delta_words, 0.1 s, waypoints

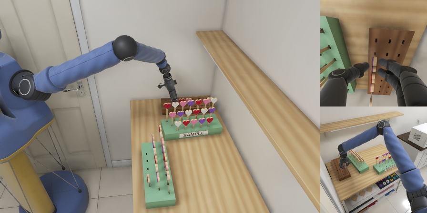R 105 984 1370, 28 96 2, -9 0 100, 22, tips 0 -23 177, 15 22 178, -15 22 179. Base. Camera 1119, 0 61 79, 100 0 0

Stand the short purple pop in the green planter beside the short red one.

R down 8 away 1 cw 1 close 8t500504500i500495500m500495500 B500500500
